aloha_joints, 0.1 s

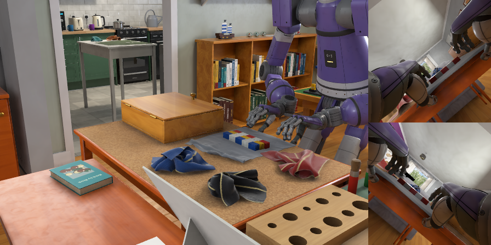R joints 14 30 -58 107 -85 -55 97, 378 -63 786, 74 0 -67, 67 15 73, 43, tips 15 21 124, 21 91 125, 4 69 125, -13 67 122. L joints -4 17 -30 108 -103 -30 102, 377 90 786, 74 0 -68, -67 13 -73, 44, tips 15 -21 125, 21 -93 126, 4 -67 125, -12 -67 122. Torso joints 454. Base. Camera 1370 905 1239, -53 -79 -30, -83 56 -1
[-0.078, 0.299, -0.517, 1.890, -1.802, -0.523, 1.789, 0.46, 0.015, -0.021, 0.125, 0.021, -0.093, 0.126, 0.004, -0.067, 0.125, -0.012, -0.067, 0.122, 0.245, 0.528, -1.005, 1.866, -1.482, -0.957, 1.686, 0.45, 0.015, 0.021, 0.124, 0.021, 0.091, 0.125, 0.004, 0.069, 0.125, -0.013, 0.067, 0.122, 0.454, 0.000, 0.000, 0.000]

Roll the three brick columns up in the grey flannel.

[-0.078, 0.300, -0.517, 1.891, -1.802, -0.523, 1.788, 0.40, 0.015, -0.025, 0.125, 0.021, -0.092, 0.126, 0.004, -0.062, 0.125, -0.012, -0.062, 0.122, 0.245, 0.528, -1.005, 1.868, -1.480, -0.957, 1.685, 0.40, 0.015, 0.025, 0.124, 0.021, 0.091, 0.125, 0.004, 0.065, 0.125, -0.013, 0.062, 0.122, 0.454, 0.000, 0.000, 0.000]
